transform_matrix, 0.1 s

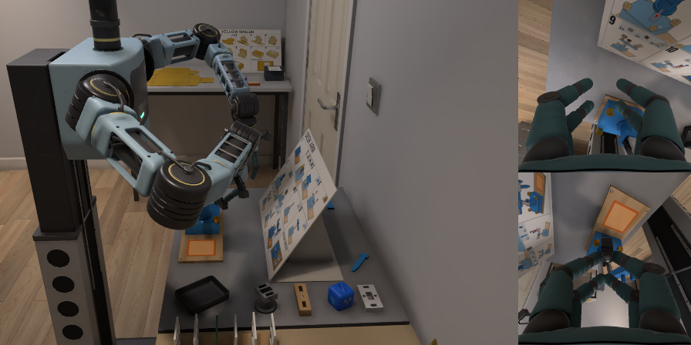R 313 -49 992, -22 46 -86, -91 -42 1, 8, tips 18 -9 130, 19 15 130, -19 5 129, -19 -5 129. L 382 200 930, 0 0 -100, 35 -94 0, 31, tips 18 24 131, 19 -24 131, -19 -24 131, -19 24 131. Base. Camera 325 -1142 1572, 7 90 -43, 100 -7 2
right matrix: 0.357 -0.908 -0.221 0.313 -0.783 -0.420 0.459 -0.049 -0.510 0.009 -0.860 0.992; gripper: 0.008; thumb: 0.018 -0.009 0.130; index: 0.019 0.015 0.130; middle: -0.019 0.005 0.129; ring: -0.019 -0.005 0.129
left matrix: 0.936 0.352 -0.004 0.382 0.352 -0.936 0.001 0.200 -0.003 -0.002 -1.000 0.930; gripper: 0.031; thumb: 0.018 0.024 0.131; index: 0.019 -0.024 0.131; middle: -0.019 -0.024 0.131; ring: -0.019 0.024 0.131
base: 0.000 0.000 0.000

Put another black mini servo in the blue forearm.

right matrix: 0.208 -0.969 -0.135 0.285 -0.839 -0.248 0.484 0.018 -0.503 0.013 -0.864 1.024; gripper: 0.000; thumb: 0.018 0.007 0.123; index: 0.019 -0.008 0.119; middle: -0.019 -0.016 0.117; ring: -0.019 0.017 0.116
left matrix: 0.936 0.352 -0.003 0.383 0.352 -0.936 0.000 0.200 -0.003 -0.001 -1.000 0.931; thumb: 0.018 0.023 0.131; index: 0.019 -0.023 0.131; middle: -0.019 -0.023 0.131; ring: -0.019 0.023 0.131
